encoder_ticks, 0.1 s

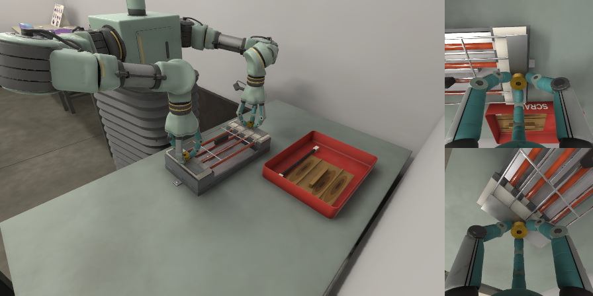R joints 105 47 -112 124 -114 90 -131, 410 -212 98, 0 0 -100, 100 -2 0, 28, tips 0 -22 147, 19 11 147, -19 11 147. L joints 81 27 -79 105 -139 122 141, 476 95 99, 1 0 -100, -28 96 0, 29, tips 0 22 147, 20 -11 147, -20 -11 147. Torso joints 343. Base. Camera 809 -618 525, -44 69 -58, 83 56 3
3238,2580,779,3455,747,3071,562,28,0,-22,147,19,11,147,-19,11,147,2970,2355,1147,3240,470,3433,3650,29,0,22,147,20,-11,147,-20,-11,147,343,0,0,2048

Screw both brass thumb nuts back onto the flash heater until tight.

3245,2577,768,3452,754,3061,461,11,0,-17,147,14,9,147,-15,8,147,2959,2352,1162,3239,451,3454,3745,11,0,17,147,16,-9,147,-16,-9,147,343,0,0,2048
